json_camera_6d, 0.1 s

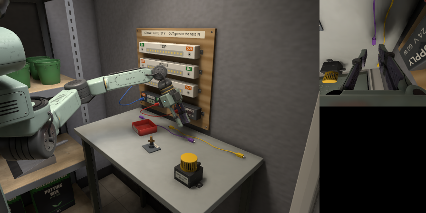R 104 69 1017, 43 90 9, 69 -40 61, 28. Base. Camera 1323, -2 -94 -35
{"arm": {"position": [0.104, 0.069, 1.017], "rotation": [-0.583, 0.200, 0.787, 0.686, -0.397, 0.610], "gripper": 0.028}, "base": [0.000, 0.000, 0.000]}

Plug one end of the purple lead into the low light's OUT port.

{"arm": {"position": [0.126, 0.098, 1.017], "rotation": [-0.532, 0.181, 0.827, 0.735, -0.387, 0.557], "gripper": 0.028}, "base": [0.000, 0.000, 0.000]}
